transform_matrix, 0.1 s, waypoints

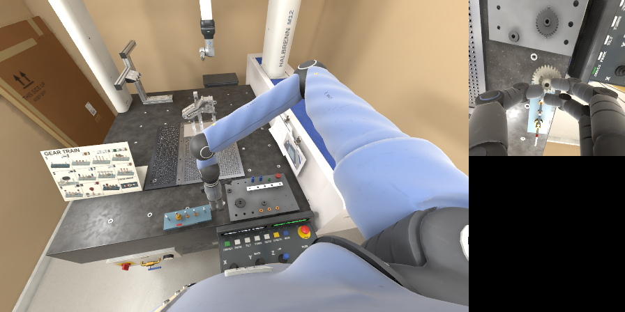R 502 -40 125, 0 0 -100, -100 -1 0, 5, tips 0 -17 159, 15 15 160, -15 5 158. Base. Camera 133 -28 869, 63 -19 -75, -28 -96 0
matrix: 0.010 -1.000 0.003 0.502 -1.000 -0.010 0.002 -0.040 -0.002 -0.003 -1.000 0.125; gripper: 0.005; thumb: 0.000 -0.017 0.159; index: 0.015 0.015 0.160; middle: -0.015 0.005 0.158
base: 0.000 0.000 0.000

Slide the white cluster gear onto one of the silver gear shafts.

matrix: 0.032 -0.999 0.003 0.511 -0.999 -0.032 0.010 0.062 -0.009 -0.003 -1.000 0.135; gripper: 0.000; thumb: 0.000 -0.014 0.157; index: 0.015 0.010 0.158; middle: -0.015 0.005 0.159
base: 0.000 0.000 0.001
